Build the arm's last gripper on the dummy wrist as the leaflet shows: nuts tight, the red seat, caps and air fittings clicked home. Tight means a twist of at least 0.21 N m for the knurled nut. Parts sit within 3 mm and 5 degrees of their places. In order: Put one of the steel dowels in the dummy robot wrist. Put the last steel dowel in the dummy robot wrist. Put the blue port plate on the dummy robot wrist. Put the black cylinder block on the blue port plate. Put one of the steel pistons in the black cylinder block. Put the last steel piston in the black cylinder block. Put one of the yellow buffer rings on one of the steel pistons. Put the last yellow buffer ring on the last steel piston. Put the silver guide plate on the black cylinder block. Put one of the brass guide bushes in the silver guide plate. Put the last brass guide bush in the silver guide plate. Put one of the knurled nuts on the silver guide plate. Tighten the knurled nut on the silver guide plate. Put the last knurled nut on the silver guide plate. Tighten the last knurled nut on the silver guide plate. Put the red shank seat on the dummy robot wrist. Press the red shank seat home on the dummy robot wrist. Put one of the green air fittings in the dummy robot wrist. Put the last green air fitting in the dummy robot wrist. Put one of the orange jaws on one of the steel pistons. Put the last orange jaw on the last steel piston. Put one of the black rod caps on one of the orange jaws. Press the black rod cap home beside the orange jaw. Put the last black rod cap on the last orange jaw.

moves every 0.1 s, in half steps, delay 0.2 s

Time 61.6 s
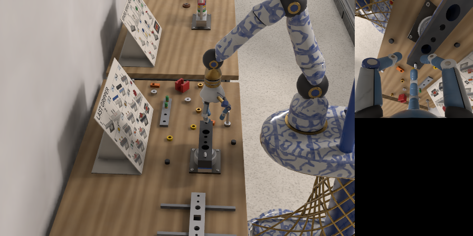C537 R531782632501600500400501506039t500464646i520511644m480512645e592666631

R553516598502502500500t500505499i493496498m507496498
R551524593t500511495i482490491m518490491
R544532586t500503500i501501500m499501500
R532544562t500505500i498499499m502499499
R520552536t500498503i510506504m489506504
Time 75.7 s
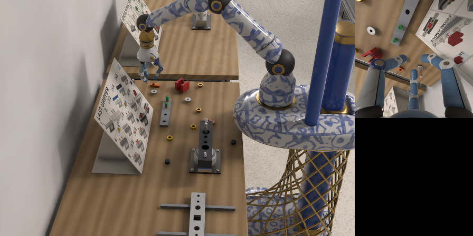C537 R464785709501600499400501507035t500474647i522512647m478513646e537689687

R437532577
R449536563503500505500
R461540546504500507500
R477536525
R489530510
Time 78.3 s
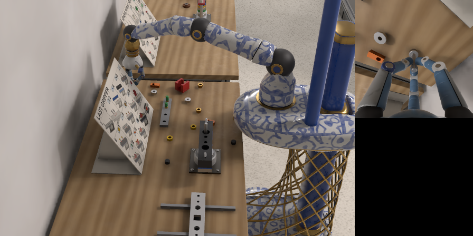C537 R445807731496600501400496507008t500489647i510506647m488507647e521725700

R500496500t500512493i483491489
R502478500
R502458499
R504434499
R505418495t500513493i482490488m517490489
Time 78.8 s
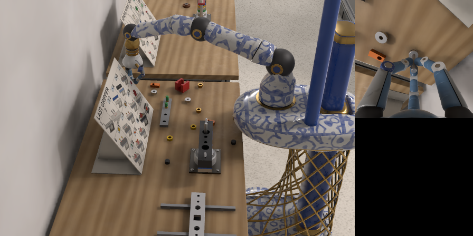C537 R445804731497600501400496507006t500489646i509505646m489506646e521724700

R512408485499500498500t500515491i480489486m519489487
R521406468498500493500t500517490i478488484m521487485
R533422444i477487483m522487484
R544442425t500517490
R553464412
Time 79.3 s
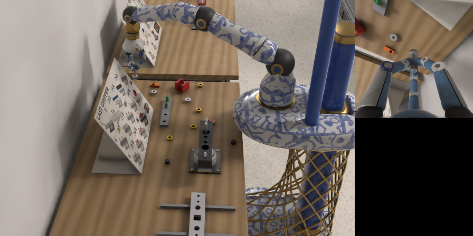C537 R448782726499600501400498507006t500490646i509505646m489506646e524712698

R557482407
R557492405
R556494403498500500500
R556496403
R557496405
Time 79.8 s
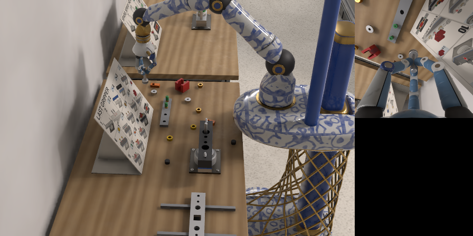C537 R463776702498600501400498507005t500490646i508504646m489506646e537688685

R555496407
R555496405
R555496405
R555496405500500500500
R555496405
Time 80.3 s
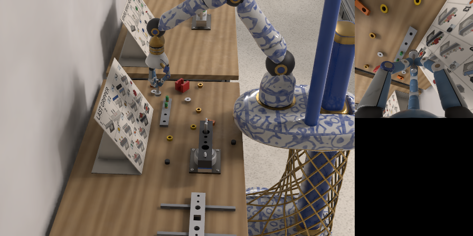C537 R478775676498600501400498507005t500490646i508504646m489506646e550676673

R555496405
R555496405
R555498405
R555496407
R555496407
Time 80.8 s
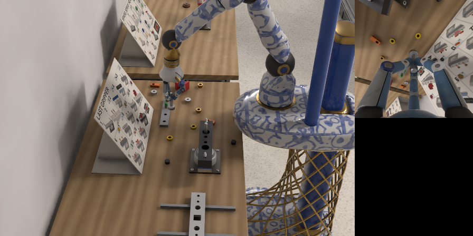C537 R492775651498600501400498507005t500490646i508504646m489506646e561669665

R555496405
R555496405498500500500
R555498405
R555496407
R554496409
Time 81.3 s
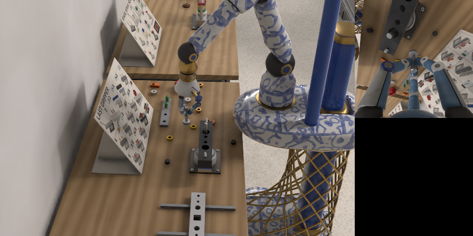C537 R507774626498600501400497507005t500490646i508504646m489506646e569667658

R551498412
R544502425
R534506439
R522514460
R511518480
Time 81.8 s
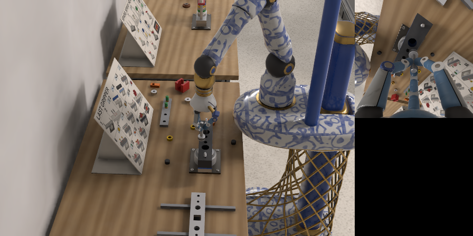C537 R520774605498600501400498507005t500490646i508504646m489506646e571667652

R506512493i477488483m521486484
R502504499500500502500
hold
R500498502
hold
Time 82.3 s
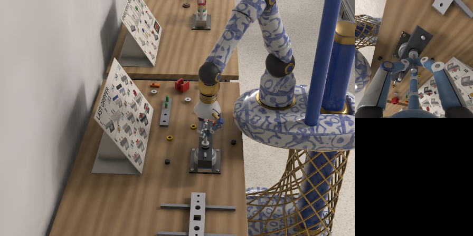C537 R523777599497600501400497507005t500490646i508505646m489506646e570668649

hold
hold
R500500500500500498500
R500504502502500499500
R499508504502500499500
R500510502
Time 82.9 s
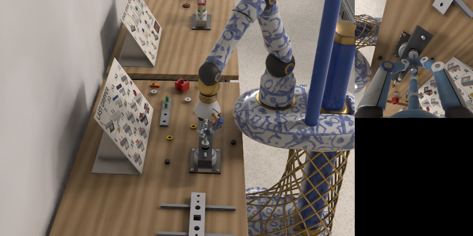C537 R523777599498600501400498507005t500490646i508505646m489506646e569668649

R500510502
R500510500
R500510500
R500510500
R500510500
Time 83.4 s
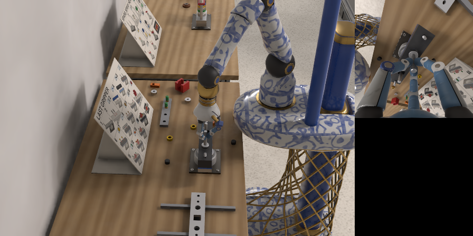C537 R523780599498600502400498507005t500490646i508505646m489506646e568669648

R500510500
R500508502
R500508502
R500510500
R500510500
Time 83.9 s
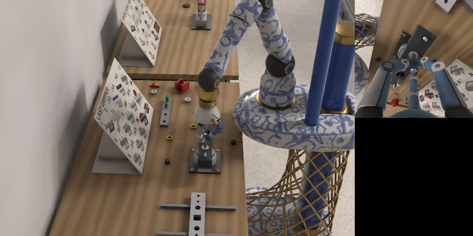C537 R523783599498600502400498507005t500490646i508505646m489506646e567670647

R500510500
R500510500
R500510500
R500510500
R500508500
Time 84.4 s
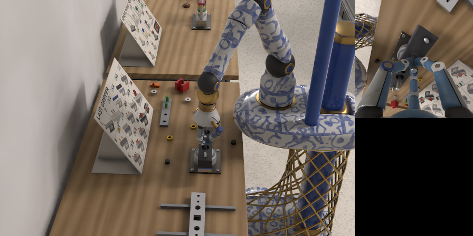C537 R523786599498600502400498507005t500490646i508505646m489506646e565671646

R500508500
R502508500
hold
hold
hold
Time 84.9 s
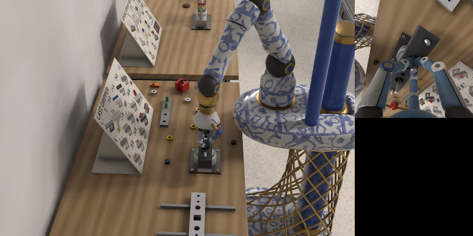C537 R523788599498600502400498507005t500490646i508505646m489506646e564672645

Rt500509495i488494492m512493493
Rt500501500i499500500m501500500
Rt500499500i501500500m499500500
Rt500498500i501501500m499500500
Rt500498499i501501499m499500499
Rt500498500i502501500m498501500
R500500502t500494500i506504500m495503500
hold
Rm498501500
hold
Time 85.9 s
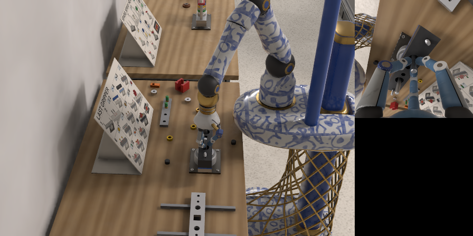C537 R523788599498600502400498507012t500486646i511506646m486508646e564672645

hold
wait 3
R500480500t500493500i506503500m495503500
R500458500t500488500i511506500m490506500
R493442511t500488500m490506500
R483442525
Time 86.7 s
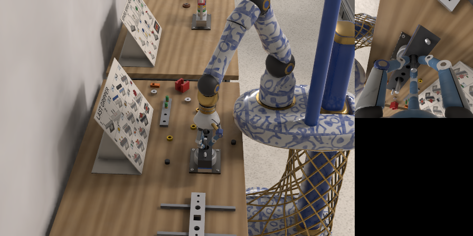C537 R523787599498600502400498507024t500480646i517510646m483510646e565671645

R465472549500500498500
R449508572
R440536580
R442546580500500500500
R443550578498500500500
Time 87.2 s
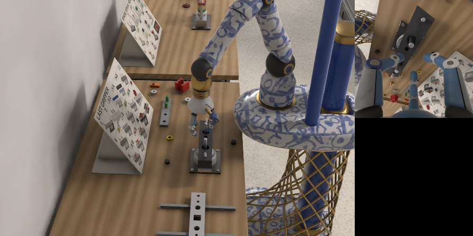C537 R516778609499600502400499507047t500468646i527516646m473516646e567669652

R445552577
R445554577
R446552575
R449552572500500500500
R452554566
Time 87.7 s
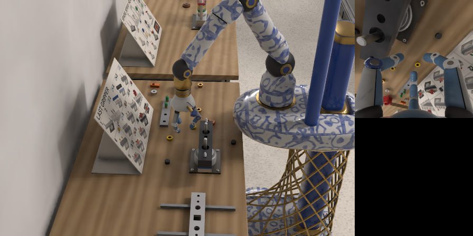C537 R501792630500600501400500507047t500468646i527516646m473516646e555674656

R461554554
R474550537
R487540519
R496530507
R500516500
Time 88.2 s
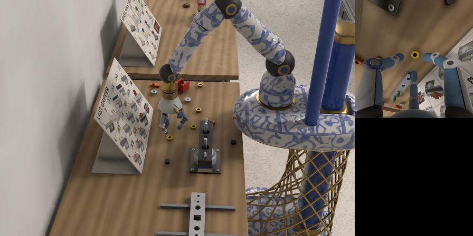C537 R490805645501600500400501507047t500468646i527516646m473516646e541682661

hold
R500500500
hold
hold
R500508500t500504500i496498500m504498500
R500516498
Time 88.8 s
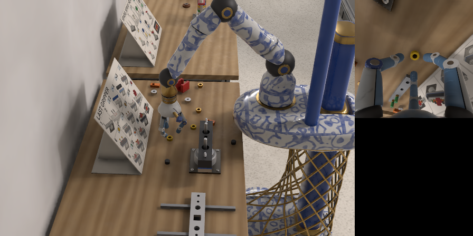C537 R489811646500600501400500507047t500468646i527516646m473516646e539685661

R499524498498500500500t500504500
R500528498t500504500i496498500m504498500
R500526498t500504500i496498500m504498500
R500520498t500504500i496498500m504498500
R500514500t500504500i496498500m504498500
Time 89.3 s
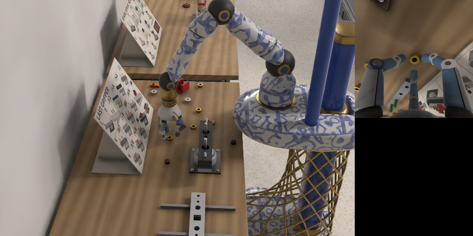C537 R489815646500600500400500507038t500473646i523514646m477514646e536688660

R500508500t500504500i496498500m504498500
Rt500504500i496497500m504498500
Rt500504500i496497500m504497500
Rt500504500i496497500m504497500
Rt500504500i500500501m500499500
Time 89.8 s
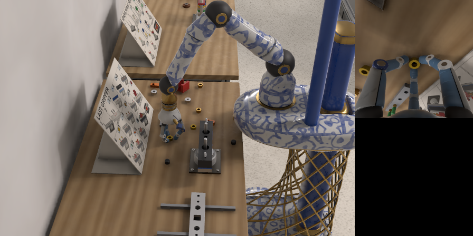C537 R489819645500600500400500507025t500479646i517510646m482510646e534690660

R500500500t500505498i492496496m508496496
Rt500512494i484491490m516491490
Rt500517491i477486485m523487485
Rt500516491i479487486
R500496500m521488487
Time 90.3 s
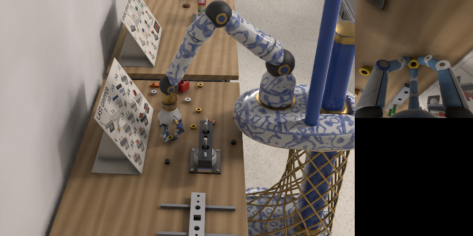C537 R489819645500600500400500507019t500482646i515509646m485509646e534690660

R500480500
R500462500
R505442495
R512428486
R524424469
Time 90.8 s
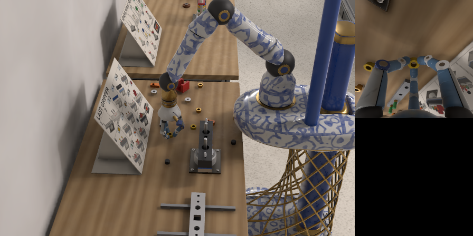C537 R489813645500600500400500507018t500483645i515508646m485509646e536687660

R537428452
R547436436
R553442429
R554450425
R557454424
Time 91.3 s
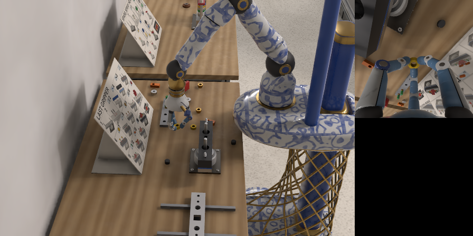C537 R496796636500600500400500507018t500483645i515508646m485509646e551676658

R557456424
R559456424
R556458427
R553462431
R544470439
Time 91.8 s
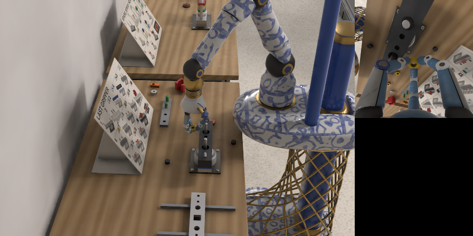C537 R513782614500600500400500507018t500483645i515508646m485509645e564670653

R536480449i478489486
R525496467
R513510483
R506510493
hold
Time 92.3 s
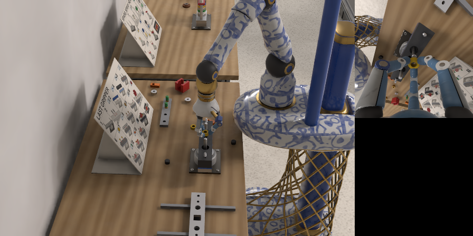C537 R523777601500600500400500507018t500483645i514509646m485509646e569668650

hold
hold
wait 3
R498504500498500500500
R496508499
R496510499
